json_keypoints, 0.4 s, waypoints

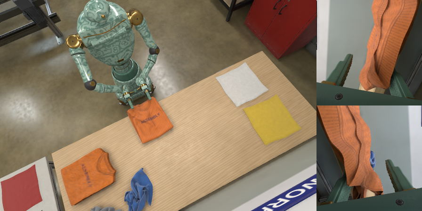R 588 -79 828, 100 0 4, -4 0 100, 60. L 584 80 827, 100 0 4, 4 0 -100, 60. Base. Camera 1181 3 2189, -36 8 -93, 43 90 -9
{"right": {"points": [468.2, -79.5, 823.4, 589.7, -79.1, 788.5, 586.4, -78.9, 868.2]}, "left": {"points": [464.2, 80.1, 822.7, 585.5, 80.4, 786.9, 582.6, 80.3, 867.2]}, "base": [0.0, 0.0, 0.000]}

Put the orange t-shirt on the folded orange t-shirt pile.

{"right": {"points": [481.1, -79.7, 828.2, 601.4, -79.3, 789.3, 600.8, -79.0, 869.0]}, "left": {"points": [477.2, 79.9, 827.0, 597.3, 80.1, 788.6, 597.2, 80.2, 865.9]}}
